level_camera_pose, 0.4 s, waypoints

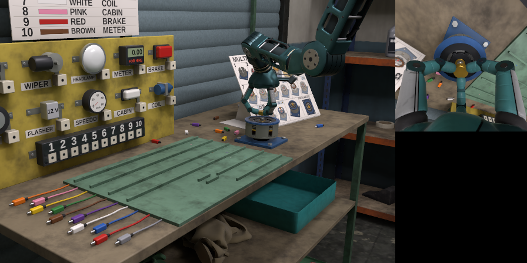R 218 320 1405, 0 100 0, -60 0 -80, 23, tips 0 -20 135, 17 10 136, -17 10 136. Base. Camera 414, 0 26 97, 100 -1 0
R554580601500600500440500420023t500500500i500500500m500500500 B500500500

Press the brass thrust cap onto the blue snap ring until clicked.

R555581602500600500440500420008t500512493i482488485m518489484
